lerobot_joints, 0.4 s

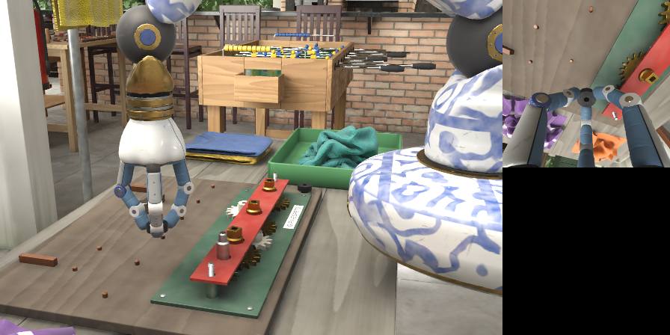R joints -12 37 11 107 -11 36 -147, 481 159 103, 0 1 -100, -100 7 0, 23, tips 0 -19 146, 17 10 146, -17 10 146. Torso joints 568. Base. Camera 170 784 397, 26 -92 -30, -96 -27 0
{"j1.pos": -11.6, "j2.pos": 37.4, "j3.pos": 11.0, "j4.pos": 107.3, "j5.pos": -10.5, "j6.pos": 36.3, "j7.pos": -147.1, "grip.pos": 16, "thumb_x.pos": 0.0, "thumb_y.pos": -18.7, "thumb_z.pos": 146.2, "index_x.pos": 17.3, "index_y.pos": 9.9, "index_z.pos": 146.2, "middle_x.pos": -17.0, "middle_y.pos": 10.1, "middle_z.pos": 145.9, "t1.pos": 567.9, "forward.pos": 0.0, "left.pos": 0.0, "turn_left.pos": 0.0}

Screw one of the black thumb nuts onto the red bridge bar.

{"j1.pos": 4.4, "j2.pos": 39.3, "j3.pos": 36.2, "j4.pos": 115.1, "j5.pos": -36.4, "j6.pos": 37.5, "j7.pos": -169.5, "grip.pos": 6, "thumb_x.pos": 0.0, "thumb_y.pos": -5.1, "thumb_z.pos": 139.5, "index_x.pos": 1.1, "index_y.pos": 0.1, "index_z.pos": 137.2, "middle_x.pos": -0.5, "middle_y.pos": 0.0, "middle_z.pos": 136.3, "t1.pos": 569.4, "forward.pos": 0.0, "left.pos": 0.0, "turn_left.pos": 0.0}
